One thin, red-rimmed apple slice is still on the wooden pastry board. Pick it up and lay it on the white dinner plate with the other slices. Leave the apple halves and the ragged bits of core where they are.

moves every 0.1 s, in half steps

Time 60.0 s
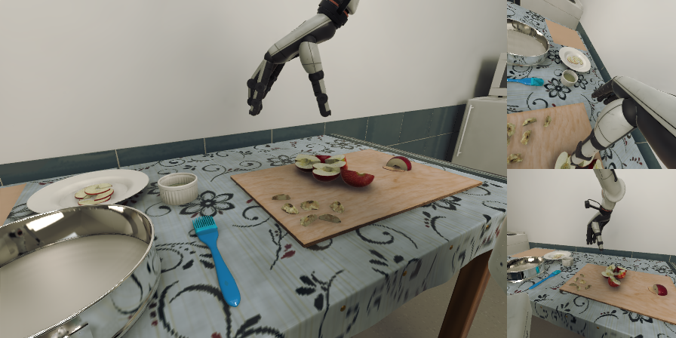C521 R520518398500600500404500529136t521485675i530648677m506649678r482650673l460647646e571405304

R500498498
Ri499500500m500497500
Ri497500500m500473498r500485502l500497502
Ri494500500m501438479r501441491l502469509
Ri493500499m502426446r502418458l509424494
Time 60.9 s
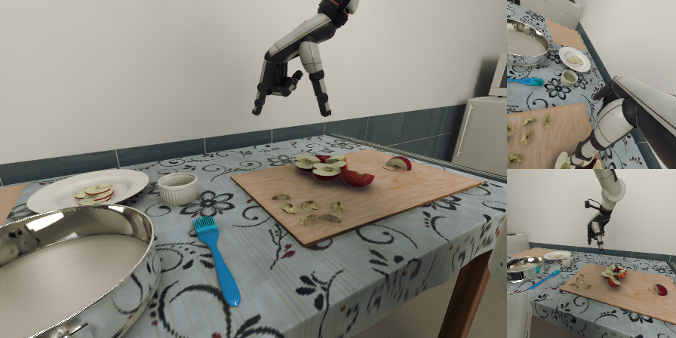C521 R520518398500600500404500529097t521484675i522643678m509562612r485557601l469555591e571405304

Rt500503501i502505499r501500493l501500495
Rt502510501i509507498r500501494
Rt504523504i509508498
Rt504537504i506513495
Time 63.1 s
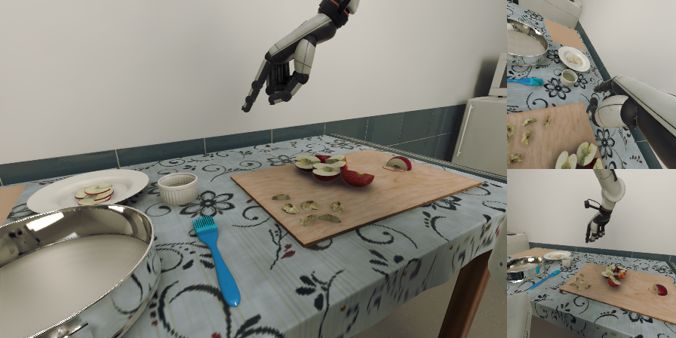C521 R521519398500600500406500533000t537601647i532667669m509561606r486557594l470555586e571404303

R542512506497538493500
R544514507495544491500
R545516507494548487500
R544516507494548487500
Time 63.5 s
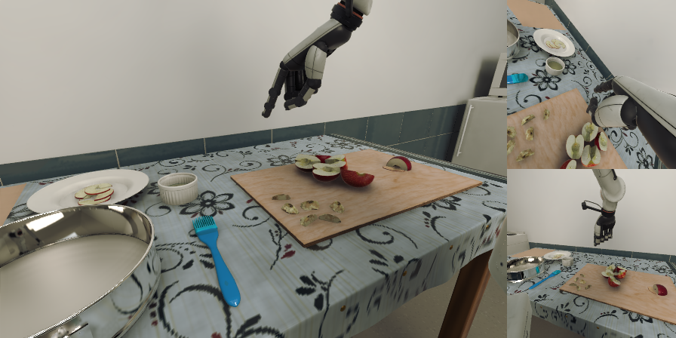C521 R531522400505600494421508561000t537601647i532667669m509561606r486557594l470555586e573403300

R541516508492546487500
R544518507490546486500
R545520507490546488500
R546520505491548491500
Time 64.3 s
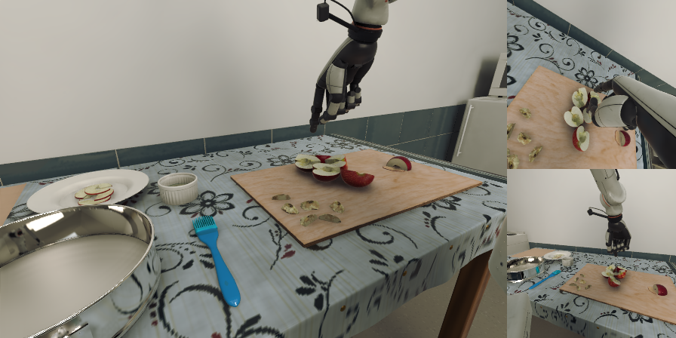C521 R550531402503597477481523595000t537601647i532667669m509561606r486557594l470555586e573403301

R541522496507544497500
R539520496509542497500
R537520494509538497500
R535520493509534497500
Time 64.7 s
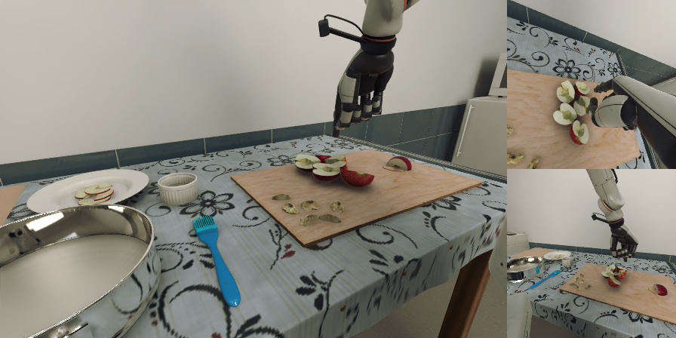C521 R559536401496598481513519597000t537601647i532667669m509561606r486557594l470555586e574403300

R531518493509534495500
R529518492509534493500
R529520492509534493500
R529522492509536493500
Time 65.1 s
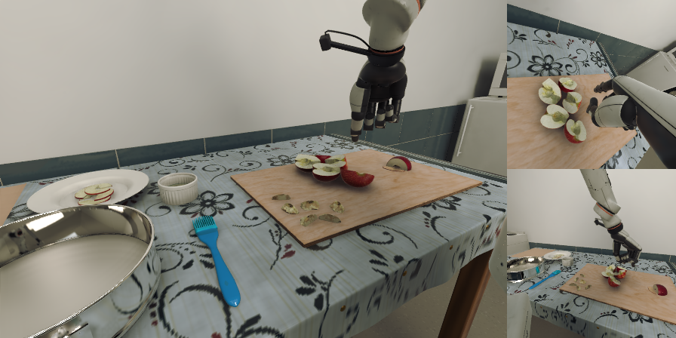C521 R565541401494599489538513592000t537601647i532667669m509561606r486557594l470555586e573403301

R532524491509540491500
R534526491511542492500
R536528491509544491500
R538530492507546491500
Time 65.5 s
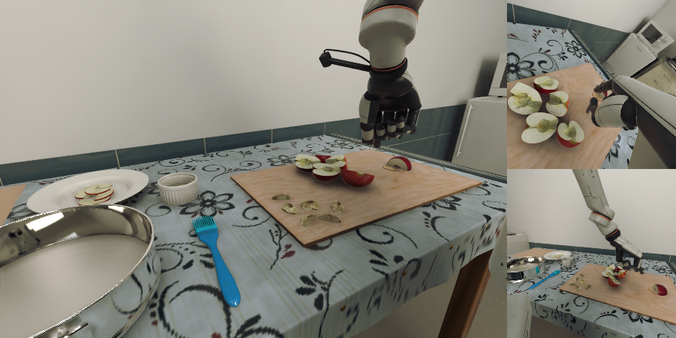C521 R572546399496600496562506578000t537601647i532667669m509561606r486557594l470555586e571405304

R531524495505538493500
R525520494503528494500
R519514495501518496500
R510508498501512496500
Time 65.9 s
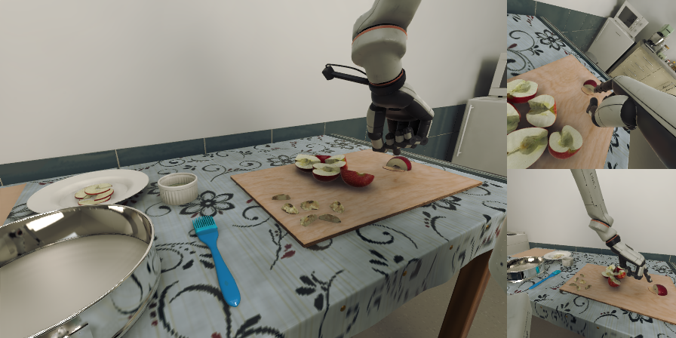C521 R579551398499600500581501559000t537601647i532667669m509561606r486557594l470555586e569408310

R504502499
R502500498
R500500498500500500500
hold
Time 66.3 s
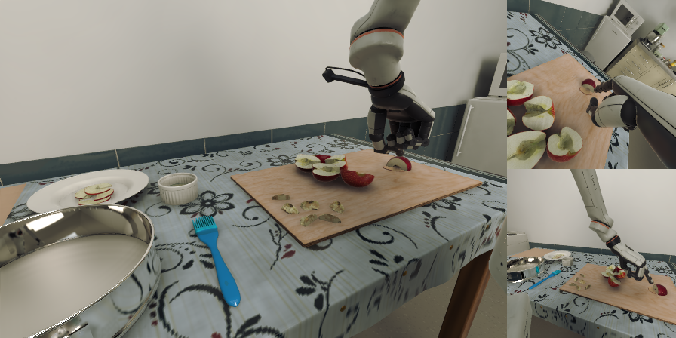C521 R580552398500600500582500557000t537601647i532667669m509561606r486557594l470555586e569408311

R500498498
hold
R500500500
R500518512500498500500
R500536524
R498544524500498500500
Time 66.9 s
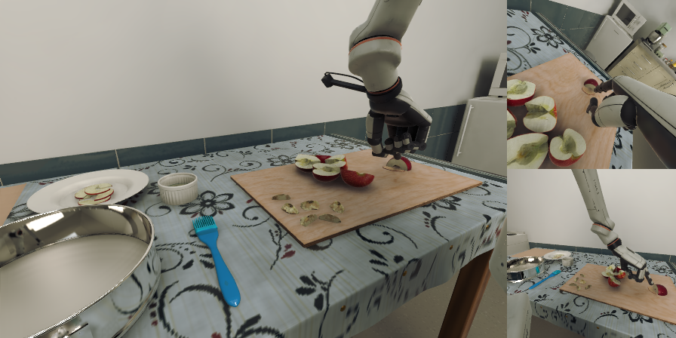C521 R580556401500600500582500557000t537601647i532667669m509561606r486557594l470555586e569411315

R498540514500496500500
R499532504
R501524494
R502512488
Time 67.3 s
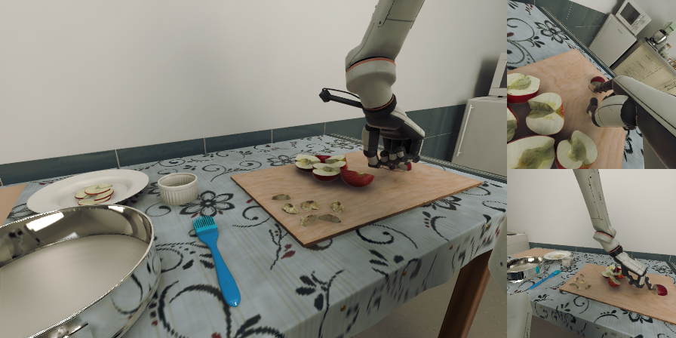C521 R580564403500600499581500559000t537601647i532668668m509561606r486557594l470555586e568415321

R505506479i499501499
R509504469i498502498
R512502463i497505497
R516502462i497507496
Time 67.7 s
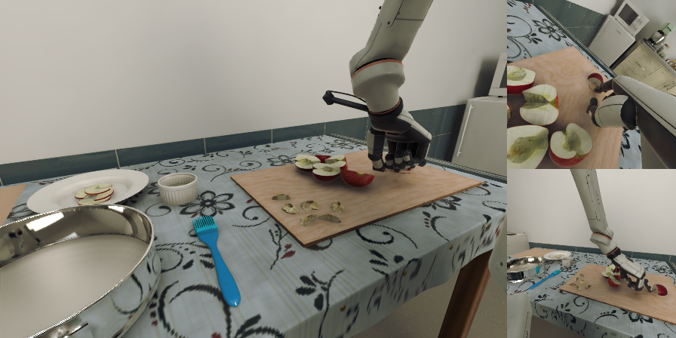C521 R581564398501600501581499559000t537601647i532669668m509561606r486557594l470555586e568414318

R518502462i498507496
R519500466i500503498
R519498468i502497502
R516500472i502493504
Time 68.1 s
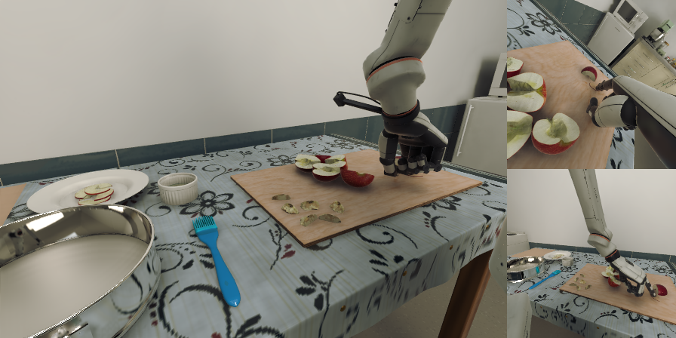C521 R585565391500600500581500559000t537601647i531675664m509561606r486557594l470555586e570411316

R513498478i501492504
R508488487i500491505
R503478490i500494504
R502468498i500494503
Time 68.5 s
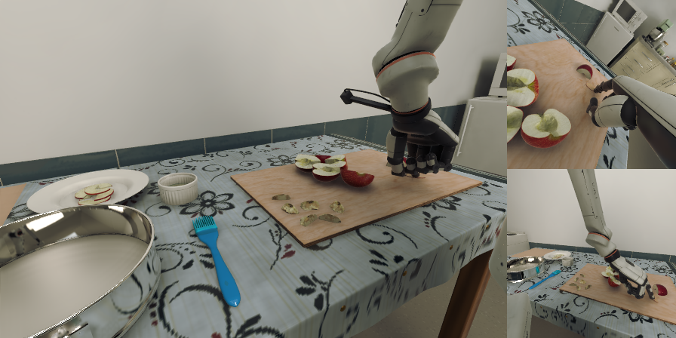C521 R587563388500600500581500559000t537601647i532666669m509561606r486557594l470555586e571409312

R504466503i500501499
R504478503i500506497
Ri500507497
Ri500506497
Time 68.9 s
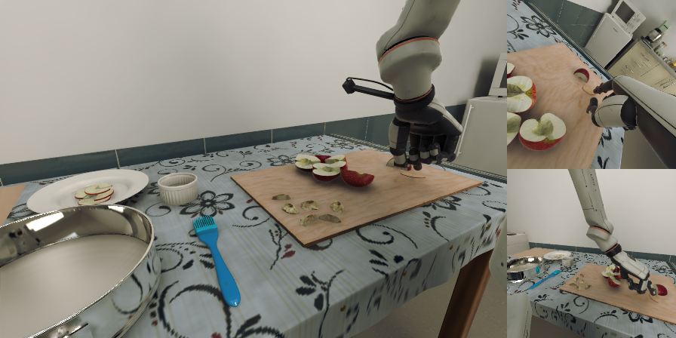C521 R588558388500600500581500559000t537601647i532665670m509561606r486557594l470555586e572407309

hold
Ri500502499
hold
R506498503t493459509i490477509l500500499
R514496514t487437507i489471509
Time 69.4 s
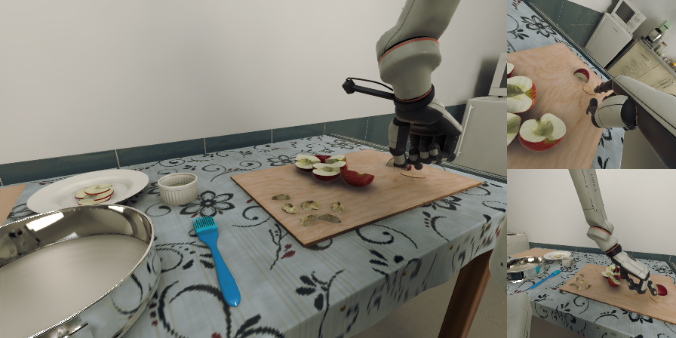C521 R588558389500600500581500559000t535590651i528661672m509561606r486557594l470555585e573407309

R519496521502498500500t489447504i493476506
R521496521i499490501
R523496522i500491500
R521498523502498498500i500488500
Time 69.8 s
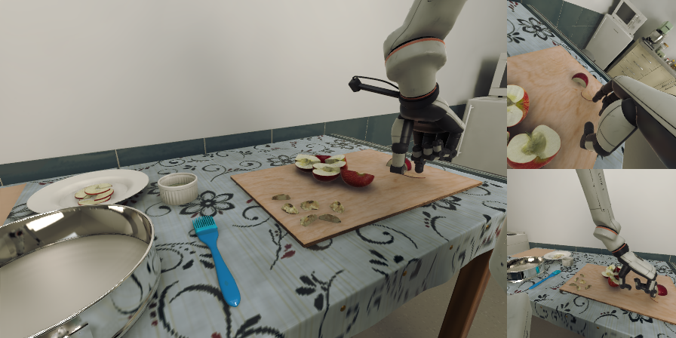C521 R592557393500600500580500560039t524538655i521636678m509561606r486557594l470555585e575408311

R521500521i500488500
R521500521i500488500
R521500523t499497500i500488499
R521502521500498498500t499496500i500488493
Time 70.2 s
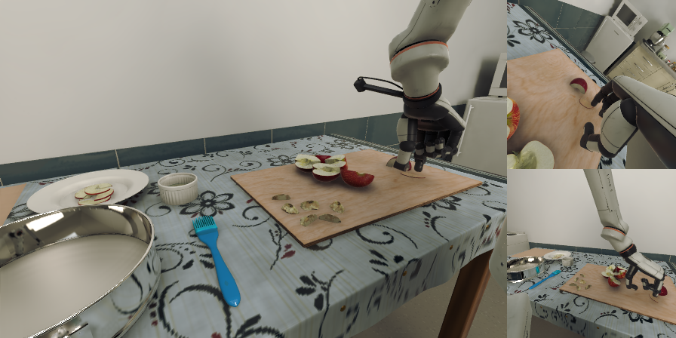C521 R597557398500600501580499560032t524537655i521619678m509561606r486557594l470555585e577410314

R519502519i501488484
R518502517t500499500i502488481
R516502517i502490487
R512502514502500498500t499499502i499500501m500500499
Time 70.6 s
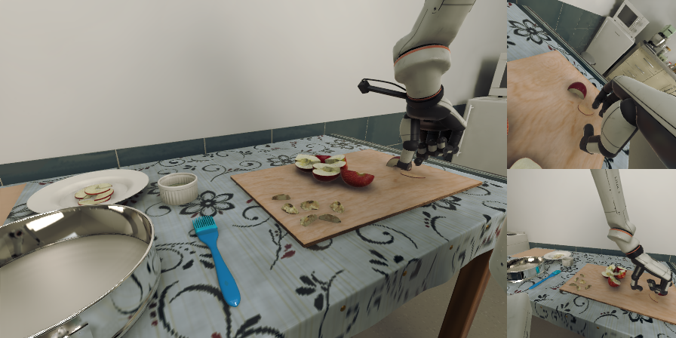C521 R602558403501600500579499561026t523534655i523600659m509561606r486557594l470555585e579412317

R511502510t501509497i501493497m500500496r500500497l500501498
R507502505t500501499i500499498m500501500r500500499l501500500
R504500503t501500499m500500501r500500501l501500501
R502498500502498500500t500499501i500501500
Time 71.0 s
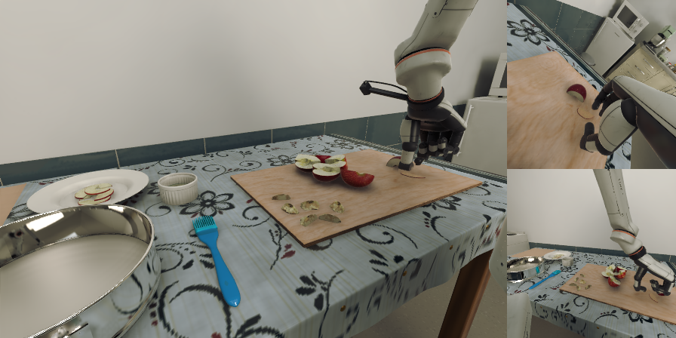C521 R604559405501600501579498561022t524536654i524597656m509562605r486557593l470555584e579413318

hold
Ri500498500
R498498500i500499500
hold
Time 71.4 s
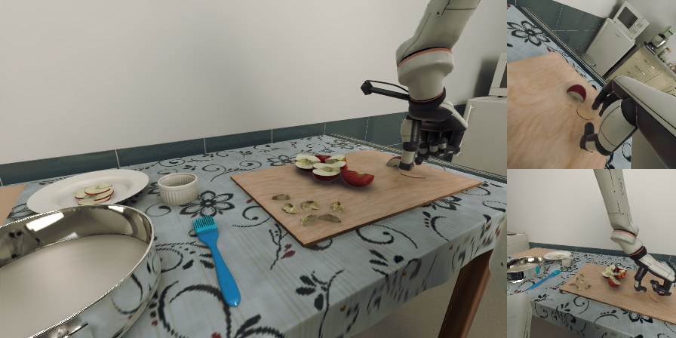C521 R604559405501600502579498562020t524537654i524596656m509562605r486557594l470556585e580413318

hold
R504512513500502500500
R508524526498502500500
R507526519
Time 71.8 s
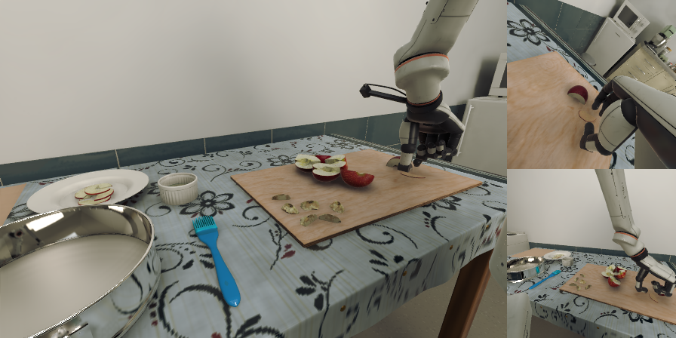C521 R605562408501600501579499561020t524537654i524596656m509562605r486557594l470556585e580415321

R503520505
R500514498
R498512498
R498510498
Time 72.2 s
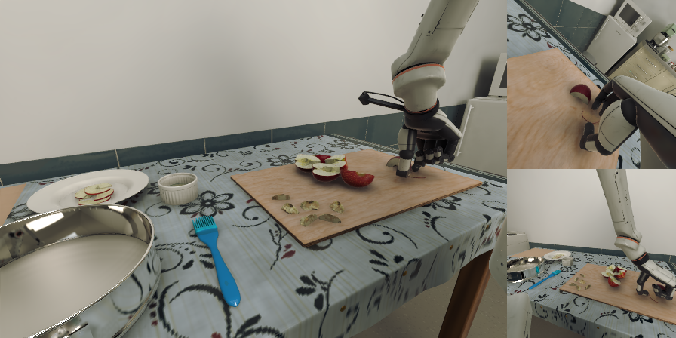C521 R605566409501600500579499561020t524537654i524596656m509561605r486557594l470556585e580418324

R498508498
hold
hold
Rt500502500i500498501
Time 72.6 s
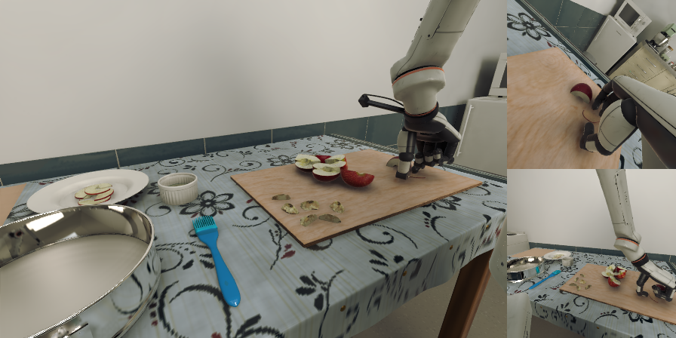C521 R605567409501600501579498561020t524537654i524596656m509561605r486557594l470556585e580418325

R498502498500500500500t501504500i501496501
Rt501504500
Ri500495500
Rt500502500i500496500
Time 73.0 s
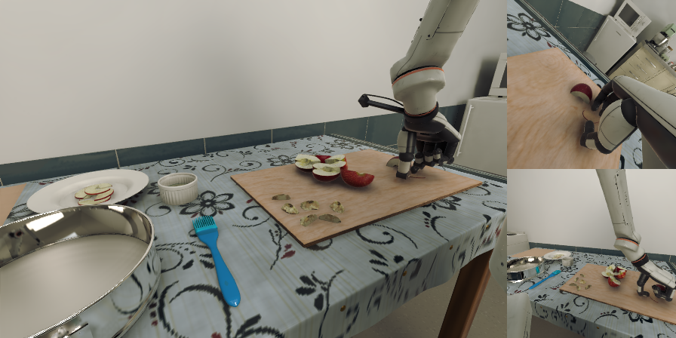C521 R605567409501600501579498561013t525542654i525591656m509561605r486557594l470556585e580418325

R498502498t500502500i500496500
Rt500502500i500496501
Rt500503500i500496501
Rt500503500i501496501
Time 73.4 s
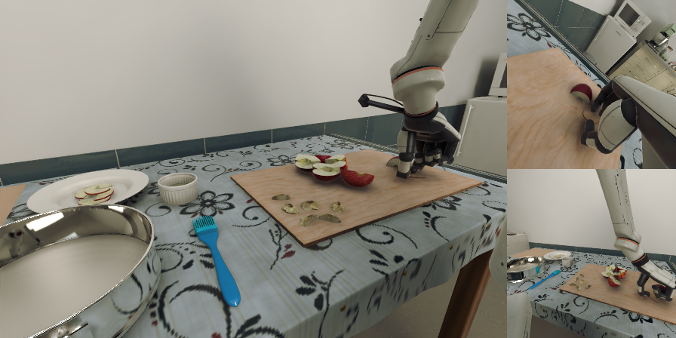C521 R605567409501600501579498561008t525545654i525587656m509561605r486557594l470556585e580418325

Rt500503500i501496500
Rt500503500i500495500
Rt500500499i500499500
Rt500502499i500497499m500500497r500500497l500500497
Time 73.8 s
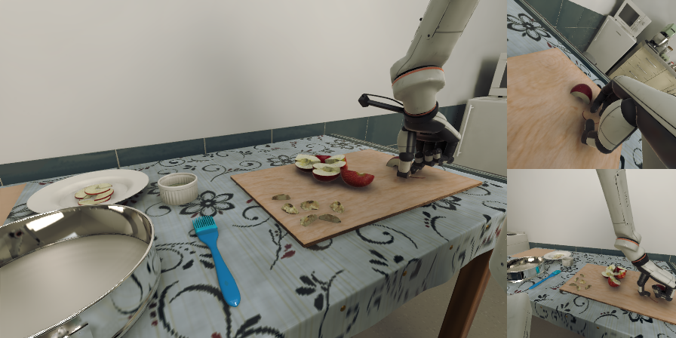C521 R605567409501600501579498561007t524545655i525586657m509561605r486557594l470556585e580418325

Rt500503498m500500495r500500496l501500496
Rt500504499i500496499r500500496
Rm500500495r500500496l501501496
Rm500500496r500500496
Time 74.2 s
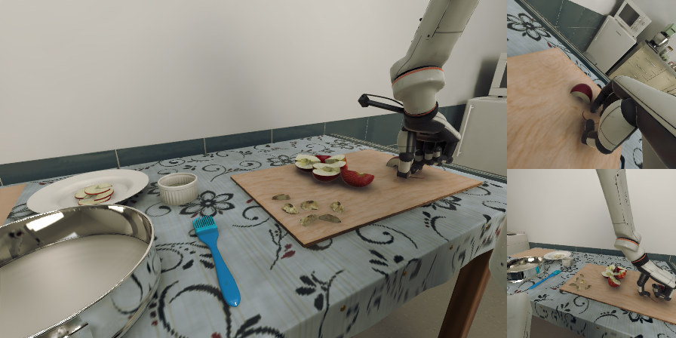C521 R605567409501600501579498561007t524545655i525585656m509561598r486557588l470556579e580418325

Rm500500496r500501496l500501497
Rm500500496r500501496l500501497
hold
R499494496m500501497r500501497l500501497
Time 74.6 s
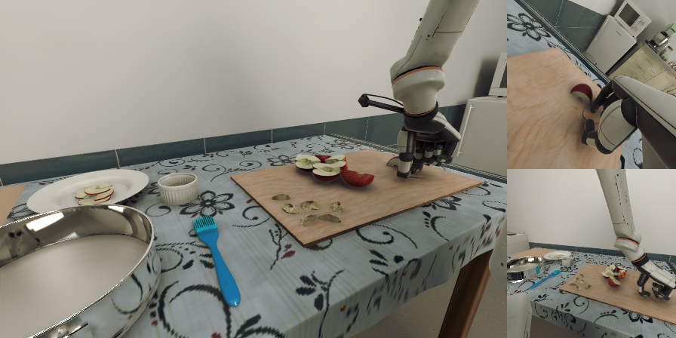C521 R605567409501600501579498561007t524545655i525585656m509562594r486558584l470558576e580418325

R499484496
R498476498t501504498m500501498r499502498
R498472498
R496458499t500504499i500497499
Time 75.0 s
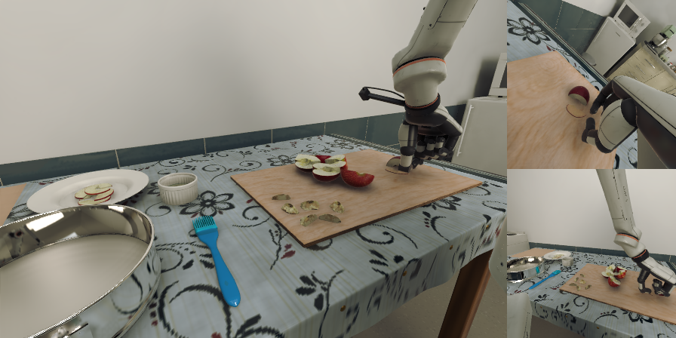C521 R605562409501600501579498561002t525549653i526582655m509563591r486560582l469558574e580416322

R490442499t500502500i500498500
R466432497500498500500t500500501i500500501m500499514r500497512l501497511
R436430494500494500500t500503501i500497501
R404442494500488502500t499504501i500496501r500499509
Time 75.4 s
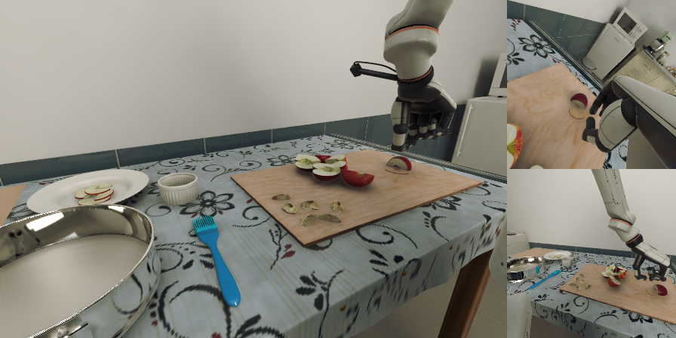C521 R595547408501600502577498563000t525551654i526580657m509561604r486557593l470555584e577409313

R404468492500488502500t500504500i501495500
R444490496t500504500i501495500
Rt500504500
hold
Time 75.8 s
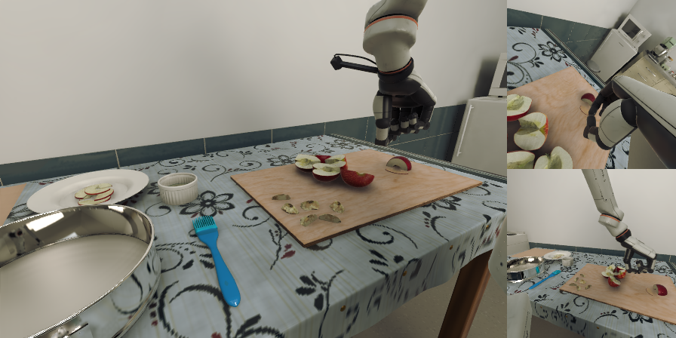C521 R585545408501600502575498566000t524556655i527575657m509562605r486557594l470555585e573407309

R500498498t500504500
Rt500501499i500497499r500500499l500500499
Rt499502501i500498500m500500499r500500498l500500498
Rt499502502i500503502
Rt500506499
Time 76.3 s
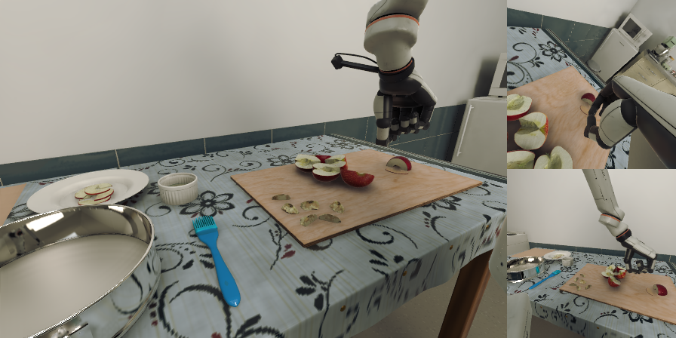C521 R585545408500600502575499567000t524558656i527576658m509562604r486557592l469555583e573407309

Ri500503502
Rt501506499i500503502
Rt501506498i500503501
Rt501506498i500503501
